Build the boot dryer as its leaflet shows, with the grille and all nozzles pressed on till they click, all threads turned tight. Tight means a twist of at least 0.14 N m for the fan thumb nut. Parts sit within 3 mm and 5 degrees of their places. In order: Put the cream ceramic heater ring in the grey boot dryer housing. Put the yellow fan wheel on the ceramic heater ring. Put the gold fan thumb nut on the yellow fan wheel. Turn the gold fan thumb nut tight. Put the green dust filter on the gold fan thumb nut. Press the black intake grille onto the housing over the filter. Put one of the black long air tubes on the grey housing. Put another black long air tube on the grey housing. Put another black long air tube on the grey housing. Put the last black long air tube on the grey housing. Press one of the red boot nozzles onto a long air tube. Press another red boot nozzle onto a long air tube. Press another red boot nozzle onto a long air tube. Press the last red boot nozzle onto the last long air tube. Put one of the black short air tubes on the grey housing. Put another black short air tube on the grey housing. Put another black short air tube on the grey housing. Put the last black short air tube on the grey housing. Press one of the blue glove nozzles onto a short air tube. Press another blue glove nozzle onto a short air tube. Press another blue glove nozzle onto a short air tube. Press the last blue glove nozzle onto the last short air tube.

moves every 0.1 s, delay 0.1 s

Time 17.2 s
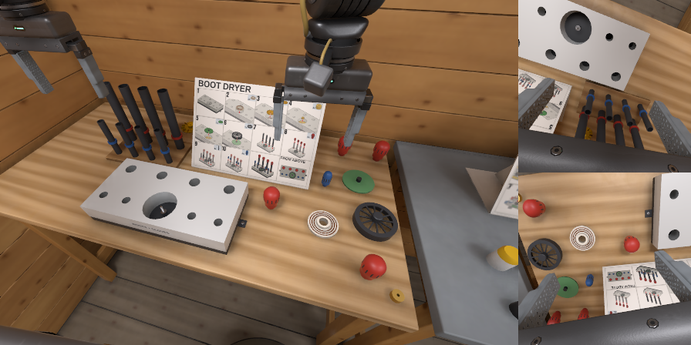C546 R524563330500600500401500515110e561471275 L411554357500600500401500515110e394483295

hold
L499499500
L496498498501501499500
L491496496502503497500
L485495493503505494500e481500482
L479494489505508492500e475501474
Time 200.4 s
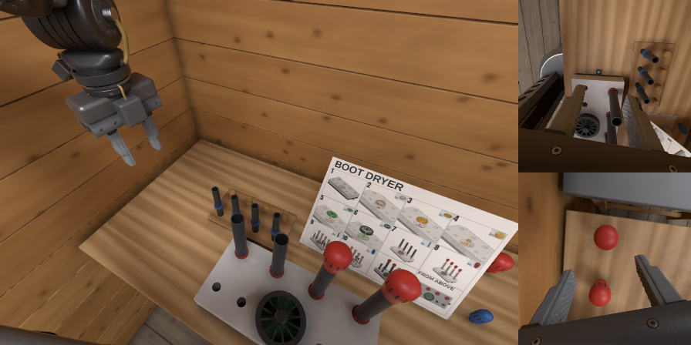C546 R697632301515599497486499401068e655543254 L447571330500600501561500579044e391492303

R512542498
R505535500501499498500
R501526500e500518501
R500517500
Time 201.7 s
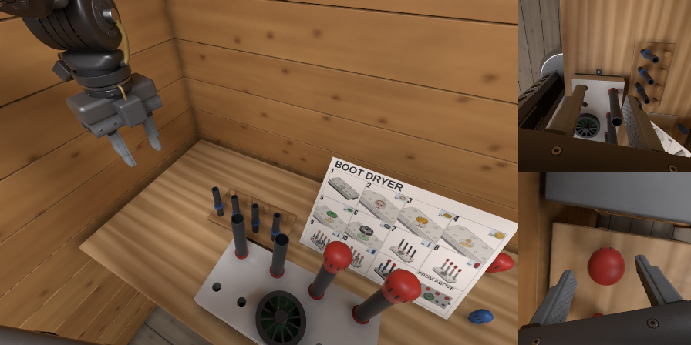C546 R701655300517598498488500401068e654558259 L447571330500600501561500579044e391492303

R500531500
R500520500
R499510500
hold
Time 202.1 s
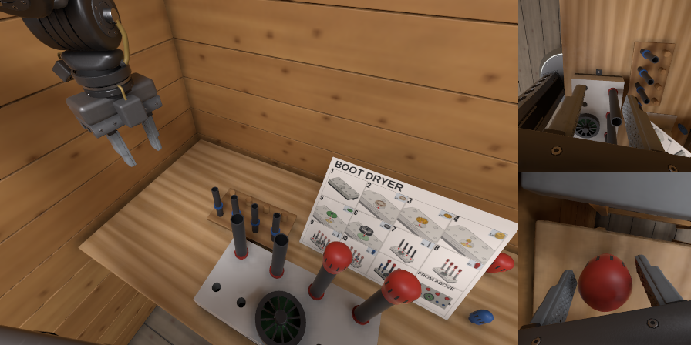C546 R701667300517598498489500401068e651567263 L447571330500600500561500579044e391492303

hold
hold
R501500500500500500460
R500500500500500500460
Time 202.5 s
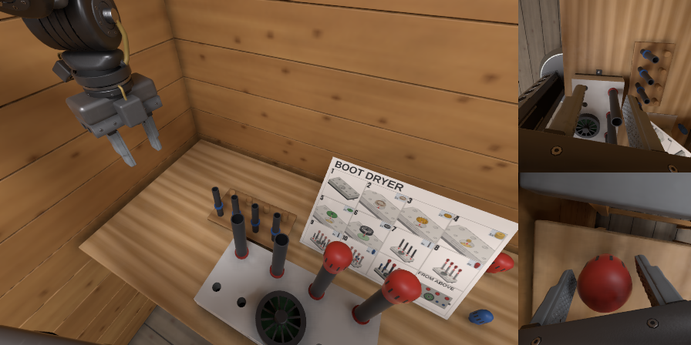C546 R701667300517598498489500401068e651567263 L447571330500600500561500579044e391492303

R500500500500500500460
R500499500500500500460
R500500500500500500490
R500500500500500500490
R500500500500500500490
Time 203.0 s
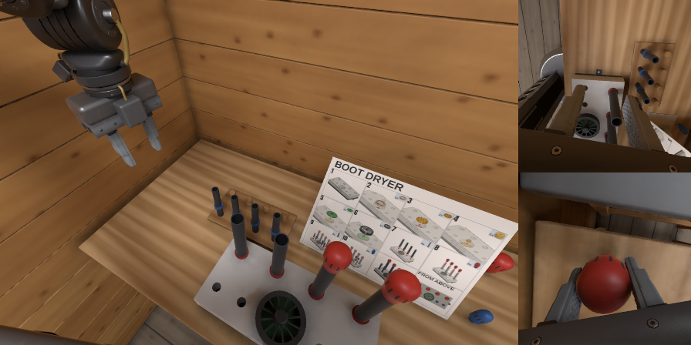C546 R701667300517598498489500401047e651567263 L447571330500600500561500579044e391492303

hold
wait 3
R499491500500499500500
R499482500500498500500
R499470500500495500500
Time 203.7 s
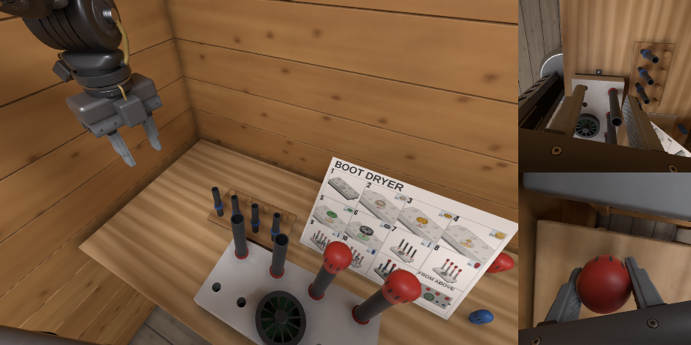C546 R701665300517598498490500401047e651567262 L447571330500600500561500579044e391492303

R497462501500492500500
R494453503500489500500
R490448505500487501500
R485446508500486501500
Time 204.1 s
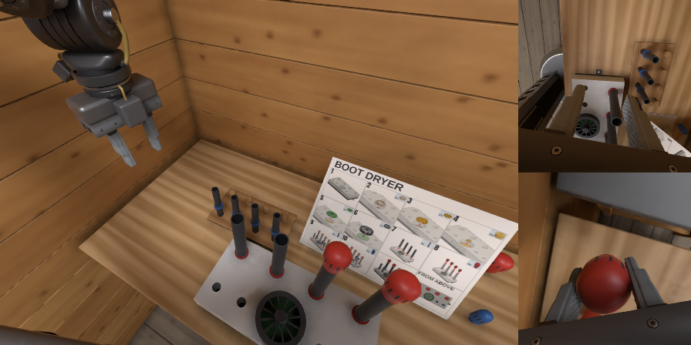C546 R700649301518598501502500400047e655557256 L447571330500600500561500579044e391492303

R480447511500486500500e503473486
R474451515499487500500
R469455517499487500500
R463461521500486501500
